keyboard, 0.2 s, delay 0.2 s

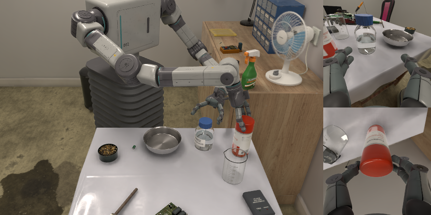R 335 661 957, 36 92 -15, 38 0 93, 65, tips 0 -44 145, 12 39 146, -12 38 146. L 208 746 1128, -49 25 -83, -86 0 51, 112, tips 0 65 145, 12 -64 147, -12 -64 147. Camera 817, 0 53 85, 100 0 0

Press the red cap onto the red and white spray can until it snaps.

R> f5 x15 middle 0 -1 0
